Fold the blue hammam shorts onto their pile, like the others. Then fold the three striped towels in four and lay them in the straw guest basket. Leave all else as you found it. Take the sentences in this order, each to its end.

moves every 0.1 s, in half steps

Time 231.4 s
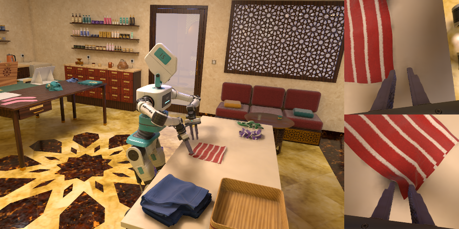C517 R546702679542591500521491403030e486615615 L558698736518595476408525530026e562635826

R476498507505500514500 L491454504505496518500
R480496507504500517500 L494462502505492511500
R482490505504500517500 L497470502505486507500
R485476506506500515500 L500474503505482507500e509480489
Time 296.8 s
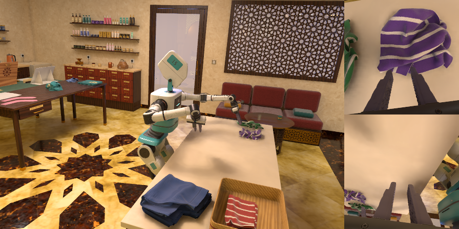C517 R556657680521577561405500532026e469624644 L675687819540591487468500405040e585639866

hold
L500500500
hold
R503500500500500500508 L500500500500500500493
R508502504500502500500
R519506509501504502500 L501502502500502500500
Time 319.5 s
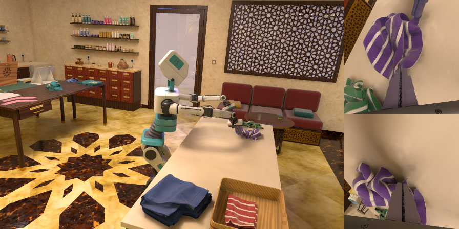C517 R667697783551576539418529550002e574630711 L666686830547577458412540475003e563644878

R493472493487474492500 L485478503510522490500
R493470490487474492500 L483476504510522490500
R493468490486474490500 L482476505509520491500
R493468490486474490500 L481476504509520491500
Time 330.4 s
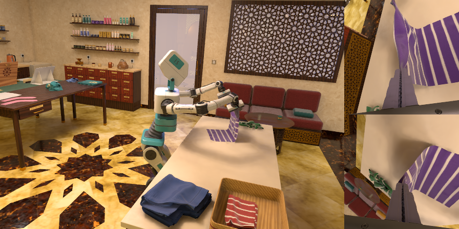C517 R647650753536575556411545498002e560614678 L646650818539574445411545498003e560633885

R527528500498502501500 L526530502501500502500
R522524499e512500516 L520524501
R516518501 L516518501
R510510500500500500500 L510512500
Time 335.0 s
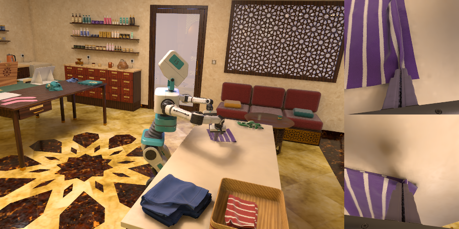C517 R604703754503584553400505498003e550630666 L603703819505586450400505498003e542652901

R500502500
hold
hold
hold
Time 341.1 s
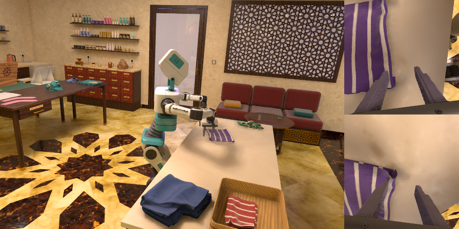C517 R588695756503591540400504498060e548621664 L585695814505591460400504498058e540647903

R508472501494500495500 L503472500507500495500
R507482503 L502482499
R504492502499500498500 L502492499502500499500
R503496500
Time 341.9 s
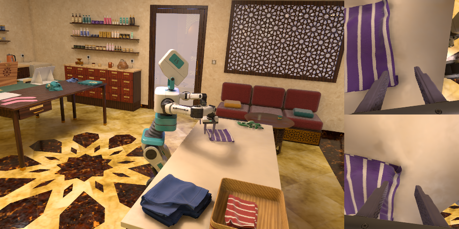C517 R589691756506593537400507498060e549618665 L586691814508592463400507498058e542645902

R506500501497496500500 L502500499500498500500
R511498502494494499500 L502498499501492502500
R516498501490490497500 L502496499500488503500
R521496502488486496500 L500496497500484503500
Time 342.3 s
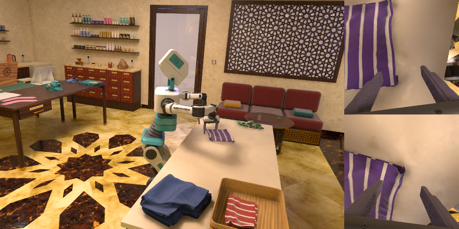C517 R592691756505594533401508491086e552617668 L586690814509593463401506491086e543645902

R528496502485482493500 L500494497501480502500
R532496504483478493500 L499494496501478502500
R536496506480476492500 L501494494501474502500
R539496507478476493500 L501494492500472503500
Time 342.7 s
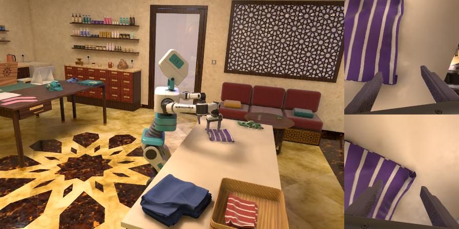C517 R599690757505598520404510473086e559614677 L586689813514593466404505473086e544644901

R539498507478474493500 L503494490501472504500
R540498508477474492500 L500496490501472504500
R539498510477474492500 L500496490502472503500
R537498511477472492500 L501496487501472502500
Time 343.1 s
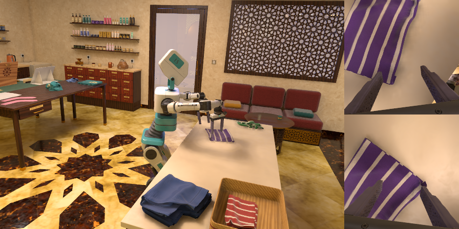C517 R608689759507600504412508453086e566611689 L586688811518594471412503453086e547644899

R537500511477472492500 L501496487500470503500
R534500513479474491500 L501498487501470504500
R532498514479474491500 L501498487501472504500
R532498514477474492500 L502498486502472503500
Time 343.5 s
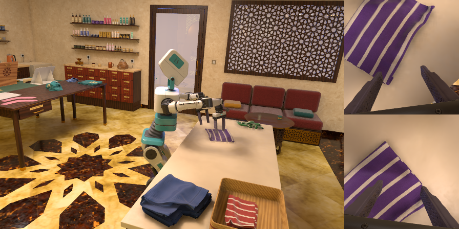C517 R615689761514599489424503435086e570610702 L586687808522594476424501435086e551645894

R532500517478474493500 L502500486502472503500
R529500521488472494500 L502500486500472503500
R528502522496472498500 L501500484500472503500
R527504525500472500500 L503500483501472502500
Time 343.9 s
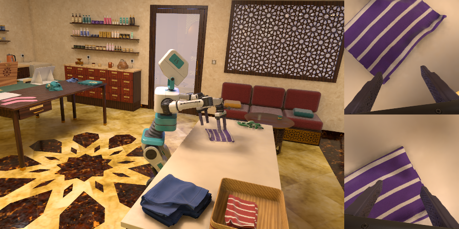C517 R621689765519597484437499422086e572610711 L587687805524595481438500422086e556645889

R527508528502472499500 L505502482500472500500
R525508529502472499500 L505502479500472500500
R525510529500470500500 L505502477500472500500
R525512529500470500500 L507504475500472500500
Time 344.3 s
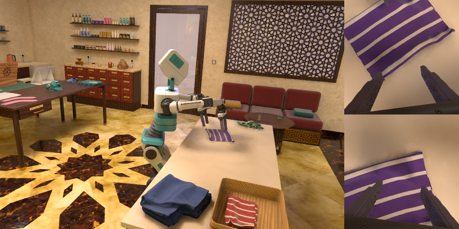C517 R627691772521597490458499409086e574613716 L588688800528595487459500409086e561646881

R525514532502472499500 L509506474500472500500e522496462
R523516533502472499500 L510504473500472500500
R522518531500472500500 L510504473500472500500e522490458
R520518532499472498500 L511508470499472498500e521480461
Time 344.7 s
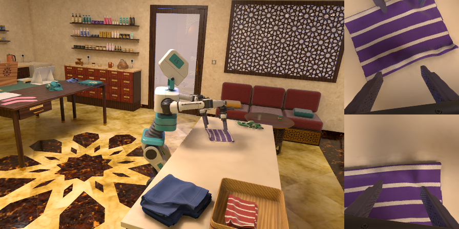C517 R632694778523597494476500403086e574617721 L590689795530595493477500403086e565645872

R520518532500474497500 L511508470499474498500e520482462
R516514530502476499500 L508506473500478500500e517480466
R513514525500480500500 L507506475500480500500e515474470
R509512520500484500500 L506504481500484500500
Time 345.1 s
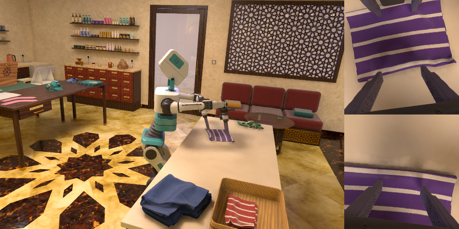C517 R636698785524597499496500400086e575620726 L592691788531595499496500400086e569639864

R507508517500488500500 L505504487500488500500
R505506511502492499500 L505502489500492500500
R505504507502494499500 L503502493498496501500
hold
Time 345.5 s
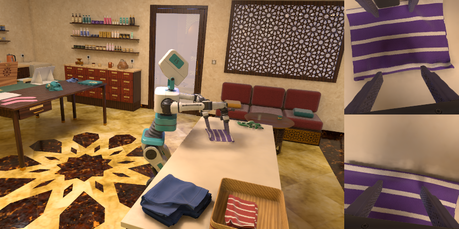C517 R637699787524597501501500400086e575622728 L593691786531595501502500400086e570639860

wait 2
R500500500
hold
R500508500
R502516499
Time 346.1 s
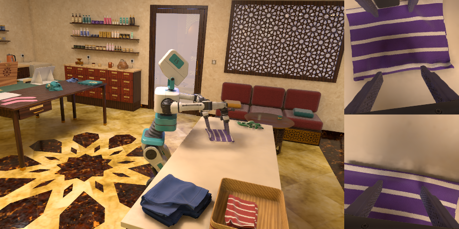C517 R637700787524597501502500400086e575622728 L593691786531595500501500400086e570639860

R504522499
R508522501
R517518503
R523512501
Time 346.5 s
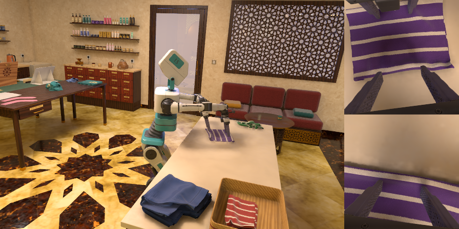C517 R638704787524597501502500400086e575626731 L593691786531595500501500400086e570639860

R527506500
R527502500
R523498501
R517500500
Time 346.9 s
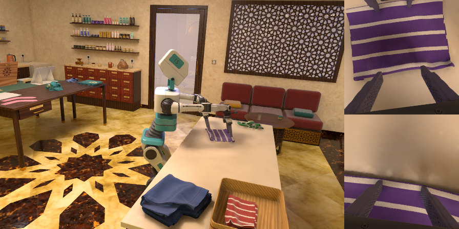C517 R645705787524597501502500400086e574628736 L593691786531595500501500400086e570639860

R510500500
hold
hold
L507502500500500497500
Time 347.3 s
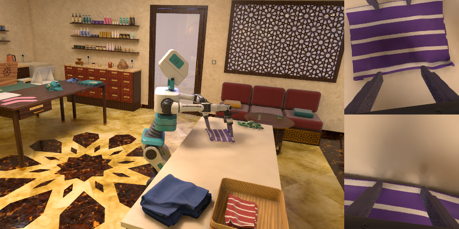C517 R646705787524597501502500400086e574629738 L593691786531595500501500400086e570639860

L516506501
L526512502
L533518501500498497500
L530524501499500496500
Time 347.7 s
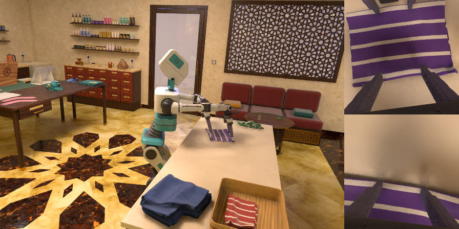C517 R646705787524597501502500400086e574629737 L598694786532595501502500400086e570640860

L523526501499500496500
L517528500
L512530499
R498504501498500501500 L507534500
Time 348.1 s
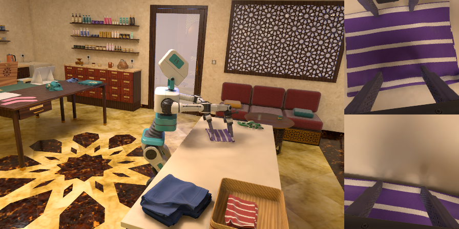C517 R646705787524597501502500400086e574629737 L602700786534594501502500400086e569643860

R498508501 L506536501
R498510501 L504528502
R499508498 L500520500
L500510500
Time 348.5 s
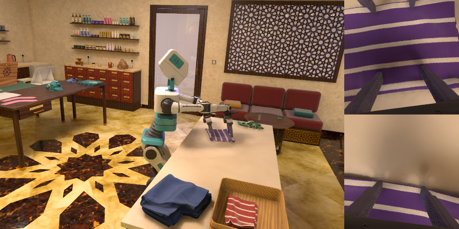C517 R646706787524597500502500400086e574629738 L603705786534594500502500400086e569646860

L500510500
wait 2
R500508500501500502497 L500510500500500500497
R500508500501500502496
R498508501500500503508
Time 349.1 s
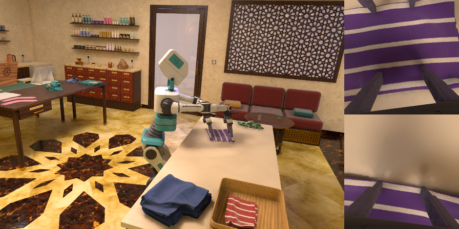C517 R646706787524597501502500400086e574629738 L603705786535594501502500400086e569646860

L500510500500500503496
R500506500500500500500
R499506498500500500497 L500510500498500501497
hold
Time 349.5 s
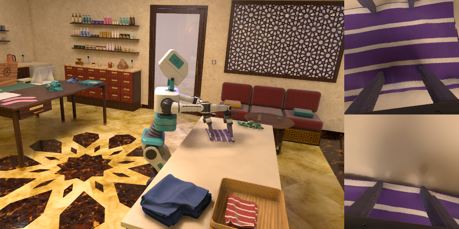C517 R646706787524597500502500400084e574629738 L603705786535594501502500400080e569646860

L500510500501500502497
hold
R500508500500500500497 L498510501498500501497
hold
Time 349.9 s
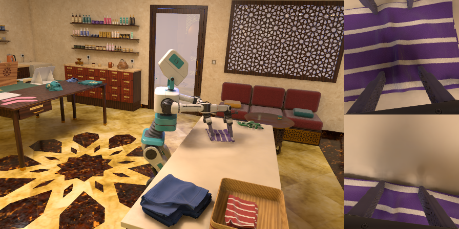C517 R645706787524597500501500400076e574629738 L603705786535594501502500400075e569646860

R500506500501500502497 L498510501501500502497
hold
R500508500500500500497 L500510500498500501497
hold
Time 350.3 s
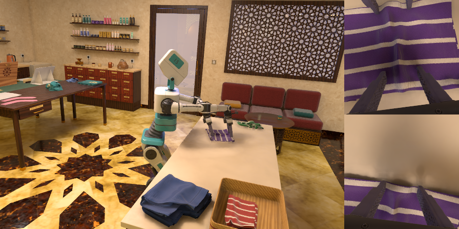C517 R645706787524597500501500400071e574629738 L603705786535594501502500400069e569646860

R501508502500500500497 L498510501501500502497
hold
R500508500501500502497 L498510501500500503497
hold
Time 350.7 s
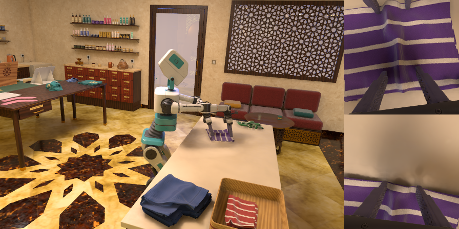C517 R645706787524597500501500400065e574629738 L603705786535594501502500400064e569646860

R500508500498500501497 L498510501498500501497
hold
R498508501500500500497 L498510501501500502497
hold
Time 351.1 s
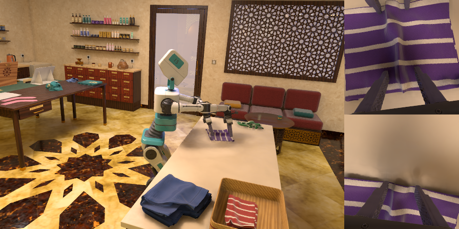C517 R645706787524597500501500400059e574629738 L603705786535594501502500400059e569646860

R500508500501498502497 L500510500500500503497
hold
R500508500500500500497 L498510501500500500497
hold
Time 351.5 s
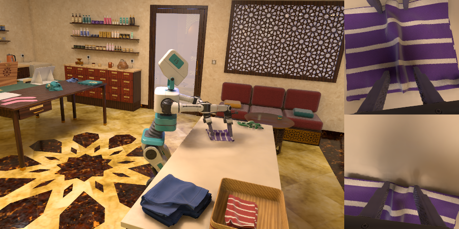C517 R645706787524597500502500400054e574629738 L603705786535594501502500400053e569646860

R500508500500500500497 L498510501500500503497
hold
R500508500500500503497 L498510501501500502497
hold
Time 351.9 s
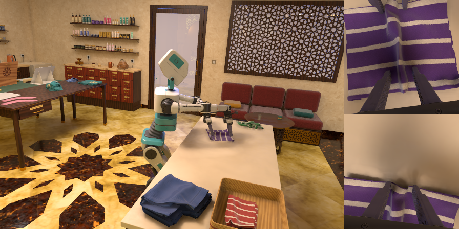C517 R645706787524597500502500400048e574629738 L603705786535594501502500400048e569646860

R500506500500500500497 L500510500498500501497
hold
R500508500500500500497 L498510501501500502497
hold
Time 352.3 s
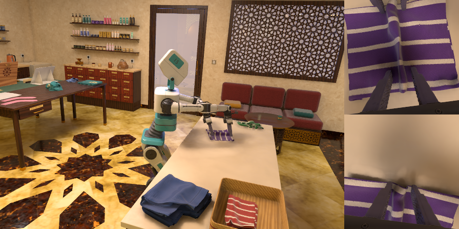C517 R645706787524597500502500400043e574629738 L603705786535594501502500400043e569646860

R500508500501500502497 L498510501500502503497
hold
R500508500500500500497 L498510501500500500497
hold
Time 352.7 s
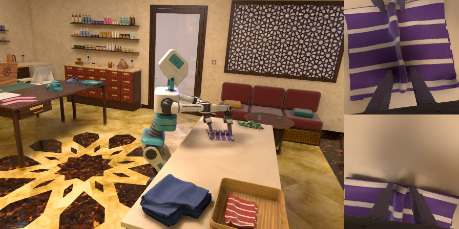C517 R645706787524597501502500400037e574629738 L603705786535594501502500400037e569646860

R500508500500500500497 L500510500500500503497
L500510500500500503500e500498503
R500508500500500503497 L498510501501500502497e501494502
hold
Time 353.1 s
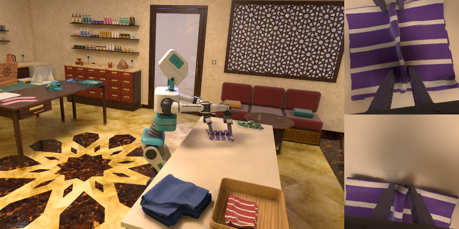C517 R645706787524597500502500400032e574629738 L603705786535594501502500400032e569645860

R500506500500500500497 L500510500498500501497
hold
R500508500500500500497 L498510501500500503497
hold
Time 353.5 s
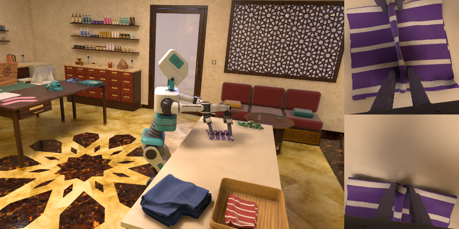C517 R645706787524597500502500400026e574629738 L603705787535594500502500400027e569645861

R500508500500500500497 L500510500501500502497
hold
R500508500501500502497 L499510498500500500497
hold
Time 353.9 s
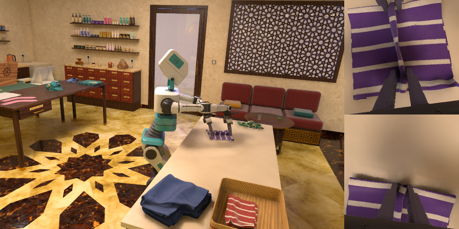C517 R645706787524597501501500400021e574629738 L603705786535594501502500400022e569645860

R500508500498500501497 L497510500498500501497
hold
R501508502500500500497 L499510498500500503497
L499510498
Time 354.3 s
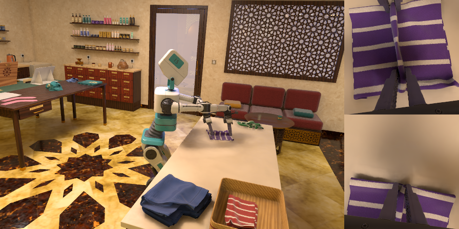C517 R645706787524597500501500400016e574629738 L603705787535594501502500400018e569645860

R500508500501500502497 L499510498500500503497
hold
R500508500500500500497 L499510498500500500497
hold
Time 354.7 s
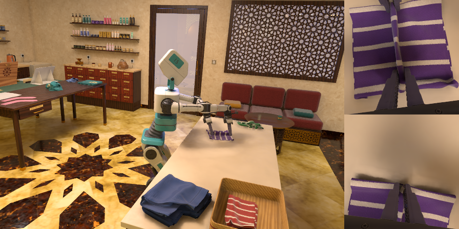C517 R645706787524597501501500400011e574629738 L603705787535594501502500400014e569645860

hold
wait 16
R500508500498500501494 L499510498500500503493
R500508500498500501494 L499510498500500503493
R500508500500500500494 L499510498498502501493
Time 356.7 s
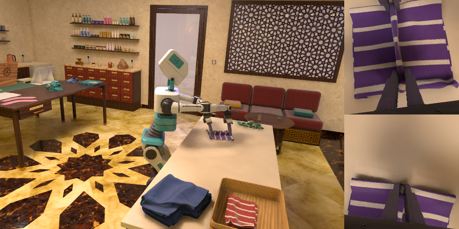C517 R645706787524597500501500400011e573629739 L603705787535594501502501400014e569645860

hold
hold
hold
hold
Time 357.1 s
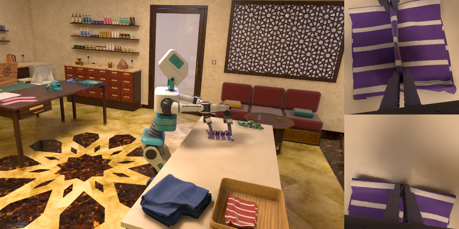C517 R645706787524597500501500400008e574629738 L603705786535594500501500400009e569645860

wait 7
R502506499 L498508501
hold
R500504500 L498506501
R500502500 L498504501
R502500499 L498502501
hold
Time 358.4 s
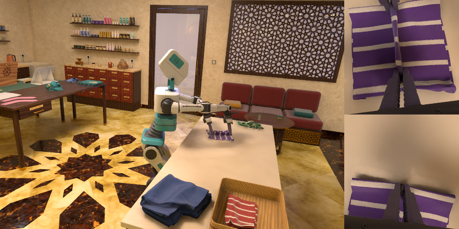C517 R645705787524597500501500400007e574629738 L603705786535594500501500400008e569645860

hold
R500502500
hold
hold
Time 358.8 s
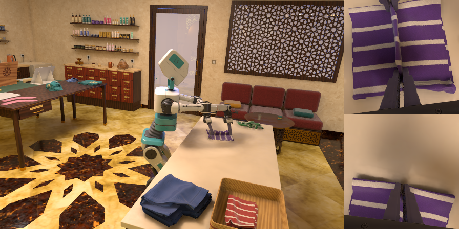C517 R645705787524597500501500400007e574629738 L603705786535594500501500400008e569645861

hold
R499496498 L497492500
R496486498 L496482501
R496476498 L497472500
R496468498 L496466501
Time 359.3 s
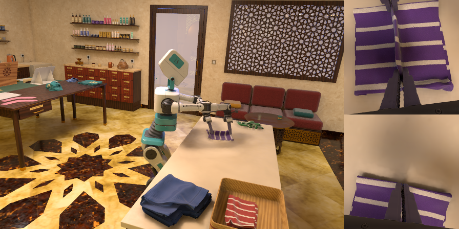C517 R645702787524597500501500400004e574627737 L602702787534594500501500400008e569644861

R494462499 L494462499
R493464500 L494464499
R496470501 L494472499
R497478500 L497478500
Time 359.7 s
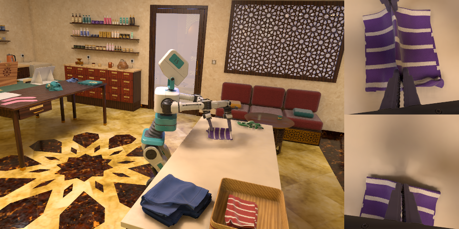C517 R644694787524597500501500400004e574622735 L601694786535594500501500400008e570641860

R500488500 L497488500
R500496500
L500500500
hold
hold
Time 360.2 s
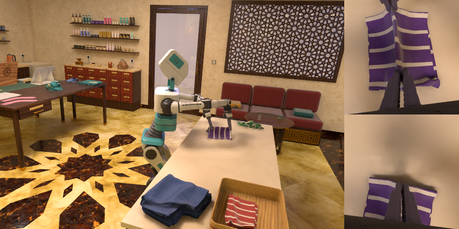C517 R643693787524597500501500400004e574621734 L601693786534594500501500400008e570640860

R500496500 L500496500
R499492498 L501492502
R499482498 L500482503
R499472498500502500500 L500472503500502500500
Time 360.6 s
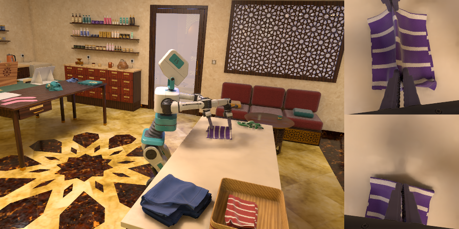C517 R643691787524597500501500400004e574620734 L601691787534594500501500400008e570639860

R499462498500504500500 L497462502500504500500
R498454497500506500500 L496456505500506500500
R495448493500508500500 L496450505500508497500
R494444492500510497500 L496448508500510497500e500470510
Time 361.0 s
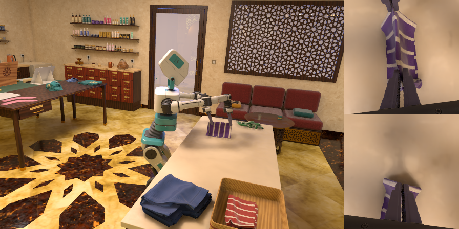C517 R643681786524597499497500400004e573615733 L600681788535594499497500400008e570634861

R496448491500514497500 L496452508502514499500e498466518
R494454487500516497500e495466493 L495458511502516499500e495460523
R492460486500518497500 L495464513500518497500e491458529
R493462483500520497500 L495468513500520497500e490472531
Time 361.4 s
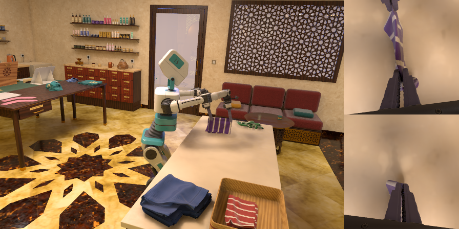C517 R641670783526596496483501401004e572608731 L599671790537593495483501401008e569626866

R488470484500522497500 L496474515500522497500e489488532
R489470481501526494500 L498476518500524497500e487492534
R485474479502528496500 L498480518502528496500e485496535
R485470479502528496500 L500478517503528493500
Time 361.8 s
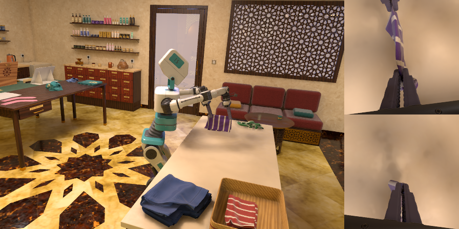C517 R638663779528596492464503407004e571602727 L599666794538592488464502407007e567624873

R484476477502528496500 L498480518503528493500
R482478478503530493500 L501482519502530496500
R481480477504530495500 L504484519502530496500
R481480479502530496500 L503484518504530495500
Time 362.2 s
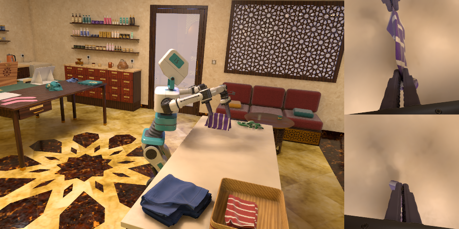C517 R634658774530595488445507417004e570598722 L599662798538590481445506417007e563624881

R479480481502530496500 L504484517504530495500
R477482482504528495500 L506486515504528495500
R478484483505528497500 L508486514504526495500
R478484483505528497500 L506484513505526497500
